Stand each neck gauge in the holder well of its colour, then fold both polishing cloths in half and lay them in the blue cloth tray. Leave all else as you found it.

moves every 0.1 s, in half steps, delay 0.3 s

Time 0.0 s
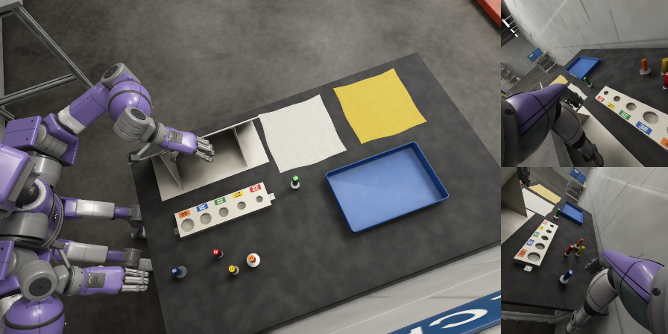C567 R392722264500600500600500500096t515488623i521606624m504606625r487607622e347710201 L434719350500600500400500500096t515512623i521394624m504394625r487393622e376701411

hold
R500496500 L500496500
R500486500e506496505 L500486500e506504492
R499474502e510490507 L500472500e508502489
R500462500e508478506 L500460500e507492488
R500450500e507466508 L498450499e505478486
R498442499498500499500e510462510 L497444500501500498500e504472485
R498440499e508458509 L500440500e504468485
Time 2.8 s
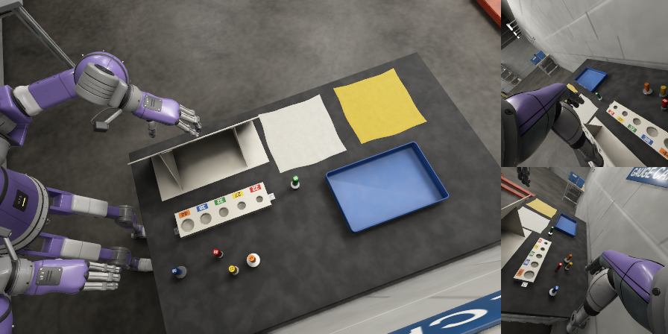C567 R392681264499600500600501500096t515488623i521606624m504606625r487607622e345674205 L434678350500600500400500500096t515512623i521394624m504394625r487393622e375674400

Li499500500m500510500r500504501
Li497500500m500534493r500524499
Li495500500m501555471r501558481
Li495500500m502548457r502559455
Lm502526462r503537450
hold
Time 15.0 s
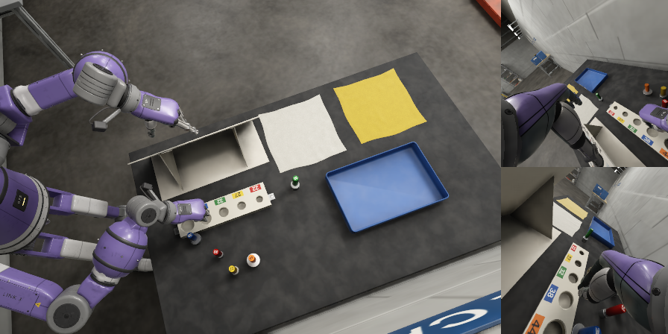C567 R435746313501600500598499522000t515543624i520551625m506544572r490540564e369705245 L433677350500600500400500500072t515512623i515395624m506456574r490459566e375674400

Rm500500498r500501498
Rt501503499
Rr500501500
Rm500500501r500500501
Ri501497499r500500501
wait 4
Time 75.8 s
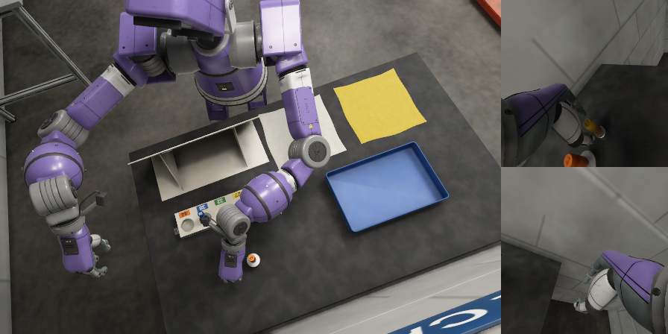C567 R392692273500600500503500400021t515522624i515572626m507543574r490540566e356677354 L462750271500600500515500599020t515478624i515429626m507457574r490460566e522708346

Lr499500500
Lt500498500i500504500
Lt500495500i500506500
Li500506500
Lt500496500i501506500
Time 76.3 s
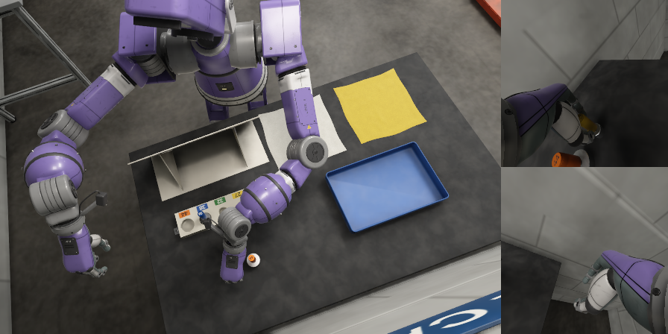C567 R392692273500600500503500400021t515522624i515572626m507543574r490540566e356677354 L462756271500600500515500599017t515476624i515431626m507457574r490460566e521711347

Lt500496500i501506500
Lt500496500i500502499
Lt500499500i500504499
Lt501490497i502513496m500500499r500500499
Lt502480492i504523491m500500497r500500497
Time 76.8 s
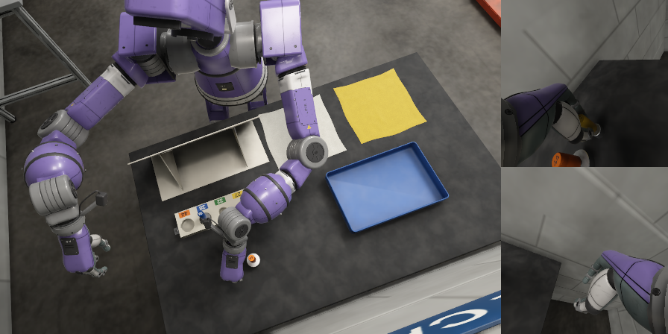C567 R392692273500600500503500400021t515522624i515572626m507543574r490540566e356677354 L462756271500600500515500599008t515470625i516438626m507457574r490460566e521711347

Lt503472489i506528487
Li505527487m500500497r500500497
Lm500500497r500500497
Li505527488m500500497
Lm500500497r500499497
hold
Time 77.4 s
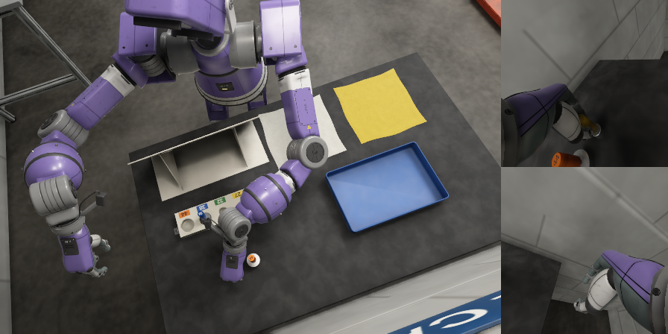C567 R392692273500600500503500400021t515522624i515572626m507543574r490540566e356677354 L462756271500600500515500599005t515469624i516441625m507457571r490460563e521711347

L502498501m500500497r500499497
L501486506500502500500
L502474514500506500500m500500497r500499498
L503464540500512500500
L505464566500516500500e555498516
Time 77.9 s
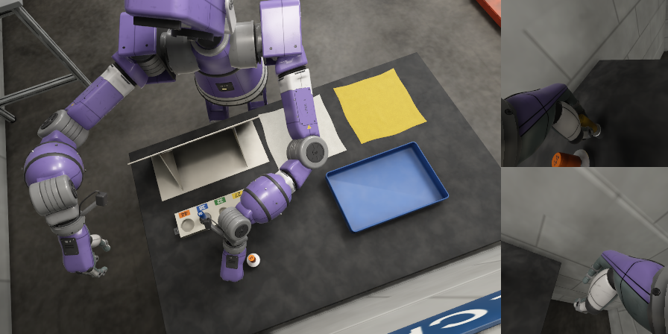C567 R392692273500600500503500400021t515522624i515572626m507543574r490540566e356677354 L462756271500600500515500599005t515469624i516441625m507457566r490459559e521711347

L508470589500518500500m500499499r500499499
L510476600500520500500
L509482604502520501500
L509486604503520500500
L509490604501520498500e552502534
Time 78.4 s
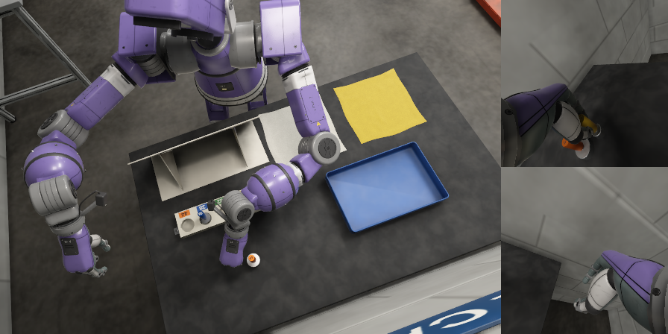C567 R392692273500600500503500400021t515522624i515572626m507543574r490540566e356677354 L463748283500600499525501597005t515469624i516441625m507456563r490457556e531710350

L509492604501520498500e549500534
L508494599502518501500e545502534
L509500592502518501500e539504532
L505510566503514500500e526504525
L503514540503510500500
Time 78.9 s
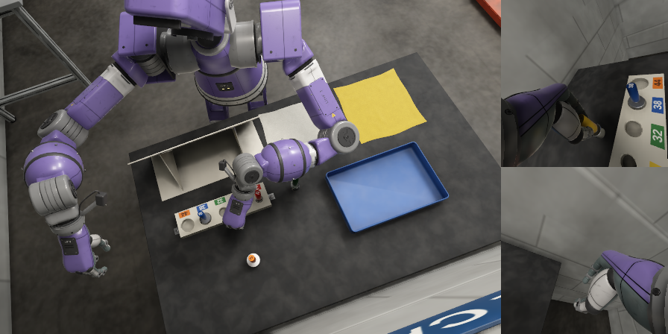C567 R392692273500600500503500400021t515522624i515572626m507543574r490540566e356677355 L466744310500600498541502591006t515469624i516441625m507456563r490457556e545712360

L500510517
hold
hold
hold
hold
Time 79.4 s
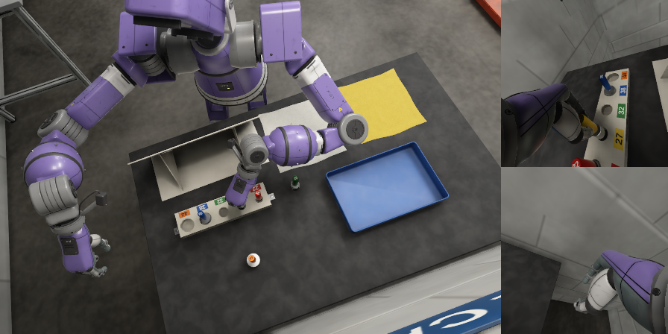C567 R392692273500600500503500400021t515522624i515572626m507543574r490540566e356677355 L467746325499600499551501586006t515469624i516441625m507456563r490457556e552714366

L500502500
L500506497
L500510497501502498500
L500510497t504472489m500499500
L498512499
L500512500
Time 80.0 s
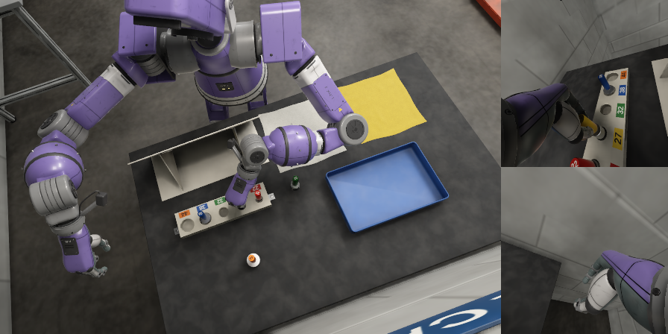C567 R392692273500600500503500400021t515522624i515572626m507543574r490540566e356677355 L467747325499600500551501586006t515469624i516441625m507456563r490457556e551714366

L500512500
L500510500
L500510500
L500510500
L500510500
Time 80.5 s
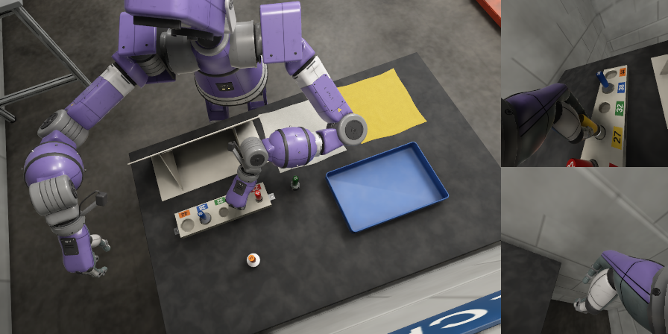C567 R392692273500600500503500400021t515522624i515572626m507543574r490540566e356677355 L467750324500600500551500586006t516469624i516441626m507455563r490457556e551715366

L500510500
L500510500
L500508500
hold
hold
